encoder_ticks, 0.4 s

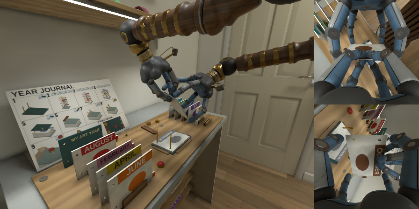R joints 9 -13 -8 89 58 -53 -38, 550 -29 986, 49 70 -53, 80 -10 60, 168, tips 0 -94 179, 94 0 179, 0 94 179, -95 0 179. L joints -32 19 30 72 19 -104 18, 572 1 1017, -31 -43 -85, -92 -9 37, 5, tips 0 13 178, 12 1 178, -1 -12 178, -12 0 178. Torso joints 743. Base. Camera 249 504 1168, 59 -75 -30, -79 -61 -1
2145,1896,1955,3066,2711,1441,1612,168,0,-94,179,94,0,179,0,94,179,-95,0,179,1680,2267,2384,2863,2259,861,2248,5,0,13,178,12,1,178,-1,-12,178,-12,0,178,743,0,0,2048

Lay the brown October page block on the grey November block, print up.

2143,1903,1948,3052,2712,1454,1612,158,0,-90,179,85,0,179,0,87,179,-88,0,179,1680,2267,2384,2864,2259,861,2248,0,0,1,170,-6,-6,166,2,8,166,7,5,166,743,0,0,2048
